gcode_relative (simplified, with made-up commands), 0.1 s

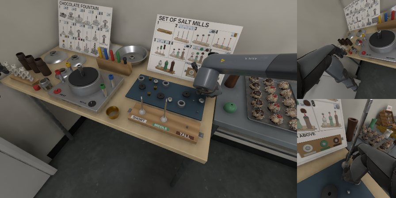R 612 -272 887, 38 14 -91, 22 -97 -5, 10, tips 17 27 108, 25 63 109, 6 44 68, -13 41 60. L 443 452 1108, 1 1 -100, -88 -47 -1, 96, tips 17 13 122, 29 -106 123, 6 -107 125, -18 -107 121. Base. Head 0 49. Camera 128 0 1391, 66 0 -75, 0 -100 0

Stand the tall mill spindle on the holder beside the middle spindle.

T1 G91 G1 X-5.9 Y3.6 Z5.7 A0.0 B0.0 C0.0 S0.0
